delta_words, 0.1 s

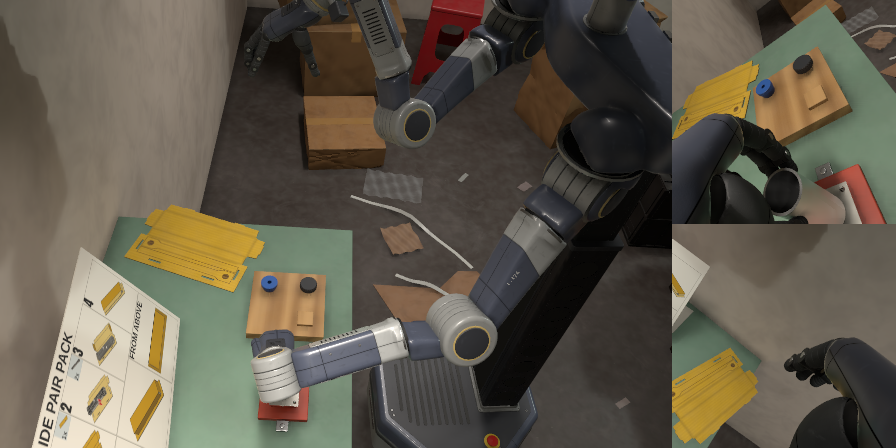R -53 654 957, 0 100 0, -100 0 -6, 96, tips 15 -12 123, 21 106 124, 4 106 125, -13 107 122, -28 104 102. L -27 1049 554, 3 100 2, 13 2 -99, 32, tips 14 -22 124, 24 -69 125, 7 -69 125, -10 -43 56, -22 -41 51. Base. Camera 1173, 5 75 66, 100 -7 0

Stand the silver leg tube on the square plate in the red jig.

R right 0 L right 1 down 3 near 1 ccw 16 open 5t501503500i499496500m500497500r500501500l500500500 B500500500
